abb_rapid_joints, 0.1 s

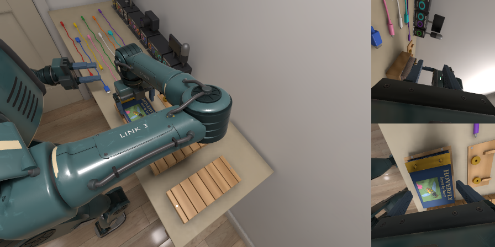R joints 90 14 -108 103 -94 73 7, 376 0 104, 0 0 -100, 99 -12 0, 110. L joints -23 68 -44 130 80 44 -137, 325 188 135, 89 -45 2, 0 5 100, 50. Torso joints 431. Base. Camera 180 -378 665, 43 31 -85, 74 -65 14
T_ROB_R: MoveAbsJ [90.3,14.1,-107.6,103.5,-94.2,73.0,7.0], vmax, fine, tool0;
T_ROB_R: g_MoveTo 109.7;
T_ROB_L: MoveAbsJ [-22.6,67.7,-44.2,130.1,80.0,44.2,-136.7], vmax, fine, tool0;
T_ROB_L: g_MoveTo 49.5;
Set_torso [431.3];
Set_base [0.0,0.0,0.0];

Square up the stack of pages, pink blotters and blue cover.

T_ROB_R: MoveAbsJ [90.0,14.1,-107.8,103.4,-94.5,72.8,7.1], vmax, fine, tool0;
Set_base [-0.1,-0.1,0.0];
